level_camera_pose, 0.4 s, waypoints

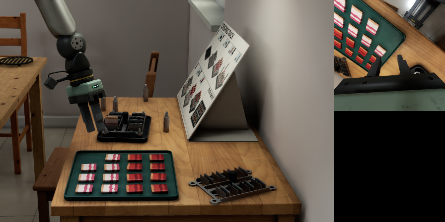R -179 483 1310, 28 95 -17, -63 31 71, 41. Base. Camera 564, 1 31 95, 100 -2 0
R455621577528595483437531571041 B500500500

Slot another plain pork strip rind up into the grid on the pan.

R452626559549587499465521591041
